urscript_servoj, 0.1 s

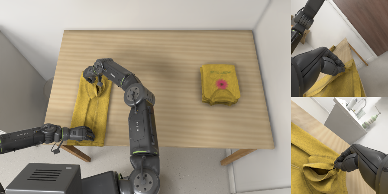R joints 87 16 -118 48 -37 37 125, 664 -68 867, 2 4 -100, 48 88 4, 0, tips 13 35 105, 18 41 105, 7 43 106, -10 38 102, -23 39 92. L joints 83 36 -125 105 3 23 56, 368 -7 838, -9 -47 -88, 15 87 -47, 0, tips 12 -32 105, 18 -43 106, 5 -43 106, -11 -38 102, -23 -40 92. Torso joints 718. Base. Camera 20 -228 1952, 40 -7 -91, -26 -96 -4
servoj([1.5180, 0.2826, -2.0649, 0.8362, -0.6483, 0.6479, 2.1808]) # right
rq_move(255) # right
set_thumb([0.013, 0.035, 0.105]) # right
set_index([0.018, 0.041, 0.105]) # right
set_middle([0.007, 0.043, 0.106]) # right
set_ring([-0.010, 0.038, 0.102]) # right
set_little([-0.023, 0.039, 0.092]) # right
servoj([1.4408, 0.6361, -2.1832, 1.8283, 0.0486, 0.4073, 0.9808]) # left
rq_move(255) # left
set_thumb([0.012, -0.032, 0.105]) # left
set_index([0.018, -0.043, 0.106]) # left
set_middle([0.005, -0.043, 0.106]) # left
set_ring([-0.011, -0.038, 0.102]) # left
set_little([-0.023, -0.040, 0.092]) # left
set_torso([0.718])
set_base([0.000, 0.000, 0.0000])

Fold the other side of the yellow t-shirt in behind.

servoj([1.4690, 0.2158, -2.0611, 0.7276, -0.6471, 0.6716, 2.1594]) # right
set_thumb([0.017, 0.070, 0.084]) # right
set_index([0.015, 0.024, 0.096]) # right
set_middle([0.004, 0.034, 0.101]) # right
servoj([1.3842, 0.6496, -2.1526, 1.7840, 0.0478, 0.4647, 0.9392]) # left
set_thumb([0.017, -0.067, 0.085]) # left
set_index([0.016, -0.023, 0.095]) # left
set_middle([0.004, -0.032, 0.099]) # left
set_ring([-0.010, -0.038, 0.102]) # left
set_base([0.000, 0.000, 0.0003])
